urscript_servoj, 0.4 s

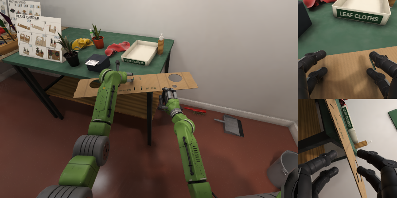R joints 1 -19 43 79 38 -21 -8, 678 -166 863, 99 15 -5, 10 -32 94, 35, tips 18 -26 147, 18 26 147, -18 26 147, -18 -26 146. L joints -9 32 31 48 18 -64 106, 832 72 890, 81 -15 -56, -18 -98 0, 80, tips 18 48 146, 18 -48 147, -18 -48 147, -18 48 147. Torso joints 558. Base. Head -6 45. Camera 112 -10 1407, 70 -8 -71, -11 -99 0
servoj([0.0198, -0.3391, 0.7457, 1.3845, 0.6715, -0.3721, -0.1363]) # right
rq_move(183) # right
set_thumb([0.018, -0.026, 0.147]) # right
set_index([0.018, 0.026, 0.147]) # right
set_middle([-0.018, 0.026, 0.147]) # right
set_ring([-0.018, -0.026, 0.146]) # right
servoj([-0.1605, 0.5619, 0.5339, 0.8383, 0.3223, -1.1236, 1.8567]) # left
rq_move(93) # left
set_thumb([0.018, 0.048, 0.146]) # left
set_index([0.018, -0.048, 0.147]) # left
set_middle([-0.018, -0.048, 0.147]) # left
set_ring([-0.018, 0.048, 0.147]) # left
set_torso([0.558])
set_base([0.000, 0.000, 0.0000])
set_head([-0.1108, 0.7918])

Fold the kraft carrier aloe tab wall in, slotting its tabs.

servoj([0.1105, -0.3732, 0.8114, 1.3230, 0.8909, -0.3720, 0.2603]) # right
rq_move(182) # right
servoj([-0.1602, 0.5653, 0.5251, 0.8292, 0.3214, -1.1205, 1.8553]) # left
rq_move(92) # left
set_thumb([0.018, 0.048, 0.147]) # left
set_index([0.018, -0.049, 0.147]) # left
set_middle([-0.018, -0.049, 0.147]) # left
